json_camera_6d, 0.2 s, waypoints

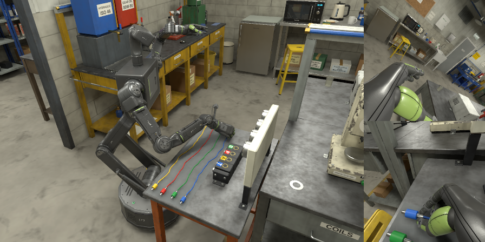R 298 67 1611, 33 31 89, 87 26 -42, 0, tips 15 36 124, 16 56 125, 6 43 74, -10 41 65, -21 39 59. L 143 -595 1707, 93 32 -18, -33 51 -79, 96, tips 15 12 123, 21 -106 124, 4 -106 125, -13 -107 122, -28 -104 102. Base. Camera 947, -3 -84 -54
{"right": {"position": [0.298, 0.067, 1.611], "rotation": [0.357, -0.915, 0.185, 0.872, 0.256, -0.416], "gripper": 0.000, "thumb": [0.015, 0.036, 0.124], "index": [0.016, 0.056, 0.125], "middle": [0.006, 0.043, 0.074], "ring": [-0.010, 0.041, 0.065], "little": [-0.021, 0.039, 0.059]}, "left": {"position": [0.143, -0.595, 1.707], "rotation": [0.165, -0.796, -0.583, -0.328, 0.513, -0.793], "gripper": 0.096, "thumb": [0.015, 0.012, 0.123], "index": [0.021, -0.106, 0.124], "middle": [0.004, -0.106, 0.125], "ring": [-0.013, -0.107, 0.122], "little": [-0.028, -0.104, 0.102]}, "base": [0.000, 0.000, 0.000]}

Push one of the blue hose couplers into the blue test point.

{"right": {"position": [0.298, 0.064, 1.609], "rotation": [0.357, -0.915, 0.185, 0.872, 0.256, -0.416], "gripper": 0.000, "thumb": [0.016, 0.047, 0.120], "index": [0.018, 0.047, 0.122], "middle": [0.006, 0.043, 0.071], "ring": [-0.010, 0.041, 0.063], "little": [-0.021, 0.039, 0.057]}, "left": {"position": [0.143, -0.595, 1.707], "rotation": [0.164, -0.795, -0.584, -0.328, 0.514, -0.793], "gripper": 0.096, "thumb": [0.015, 0.012, 0.123], "index": [0.021, -0.106, 0.124], "middle": [0.004, -0.106, 0.125], "ring": [-0.013, -0.107, 0.122], "little": [-0.028, -0.104, 0.102]}, "base": [0.000, 0.000, 0.000]}
